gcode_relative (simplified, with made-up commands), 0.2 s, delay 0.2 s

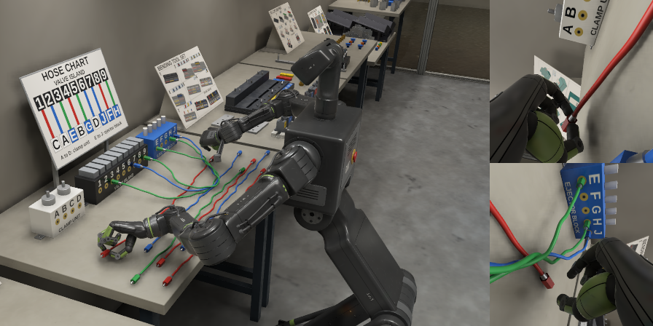R 503 -305 899, 7 -68 -73, 100 0 9, 13, tips 15 27 124, 15 67 125, 6 43 75, -10 40 66, -21 39 60. L 508 428 871, 34 67 -66, -90 3 -43, 4, tips 17 -33 106, 19 -59 108, 6 -45 63, -10 -43 56, -22 -41 51. Base. Camera -299 1544 1804, 31 -85 -43, -93 -36 5

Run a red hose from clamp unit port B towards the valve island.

T1 G91 G1 X2.7 Y-0.4 Z-9.1 A0.5 B2.5 C1.0 S13.4
T1 M100 (thumb) -0.1 1.1 0.0
T1 M100 (index) 0.3 1.9 -0.1
T2 G91 G1 X0.0 Y0.0 Z0.0 A0.0 B0.0 C0.0 S0.0
